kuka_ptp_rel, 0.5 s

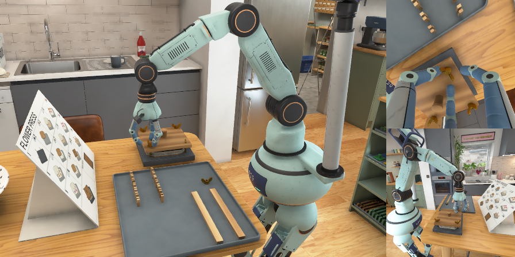R joints 5 21 96 1 57 54, 492 -39 1036, 0 0 -100, 51 -86 0, 43, tips 0 -29 146, 26 15 147, -26 15 147. Torso joints 287. Base. Camera 654 996 1545, -28 -87 -40, -96 29 2

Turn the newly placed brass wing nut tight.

PTP_REL {A1 -1.58, A2 1.12, A3 -1.88, A4 -0.65, A5 0.84, A6 -19.22}
GRIP(37.1)
SET_thumb({thumb_x 0.0, thumb_y 1.6, thumb_z -0.3})
SET_index({index_x -3.9, index_y -2.9, index_z -0.1})
SET_middle({middle_x 4.2, middle_y -2.9, middle_z 0.1})
